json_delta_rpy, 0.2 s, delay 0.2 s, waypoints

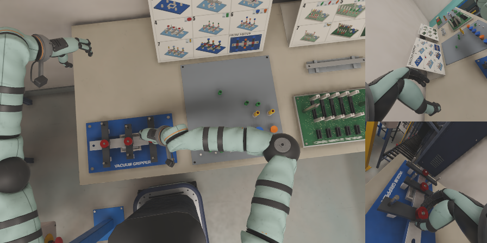R 431 -28 59, 0 0 -100, 46 89 0, 25, tips 12 20 104, 20 58 106, 6 57 106. L 662 123 296, 0 0 -100, -49 87 0, 50, tips 13 -8 105, 20 -71 106, 5 -71 106. Base. Camera 308 -125 1042, 17 -2 -99, -15 -99 0

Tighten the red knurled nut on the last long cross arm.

{"right": {"position": {"x": -0.2, "y": -0.1, "z": 0.0}, "rotation": {"roll": -0.3, "pitch": 0.2, "yaw": -20.8}, "grip": 0.05, "thumb": {"thumb_x": 3.6, "thumb_y": 32.2, "thumb_z": -14.0}, "index": {"index_x": -2.9, "index_y": -16.0, "index_z": -5.9}, "middle": {"middle_x": -1.0, "middle_y": -16.0, "middle_z": -7.9}}, "left": {"position": {"x": -0.2, "y": 0.3, "z": 0.2}, "rotation": {"roll": 0.2, "pitch": 0.2, "yaw": -0.1}, "thumb": {"thumb_x": 0.0, "thumb_y": 0.2, "thumb_z": 0.0}, "index": {"index_x": 0.0, "index_y": -0.6, "index_z": 0.0}, "middle": {"middle_x": 0.0, "middle_y": -0.5, "middle_z": 0.0}}}
